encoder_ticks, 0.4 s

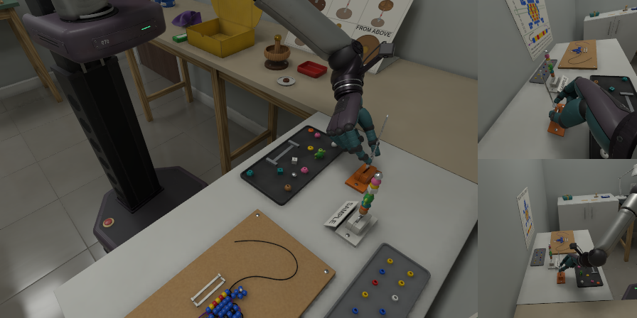R joints -24 85 6 41 107 -66 0, 771 151 72, 73 -10 -68, -14 -99 0, 9, tips 15 30 124, 15 63 125, 7 45 63, -10 43 56, -22 42 51. Torso joints 767. Camera 842 -355 477, -48 55 -68, 78 63 -4
1770,3020,2117,2513,3267,1296,2045,9,15,30,124,15,63,125,7,45,63,-10,43,56,-22,42,51,767

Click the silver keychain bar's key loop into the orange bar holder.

1775,3032,2123,2501,3271,1300,2036,0,17,50,117,18,43,118,7,45,63,-10,43,56,-21,41,51,767
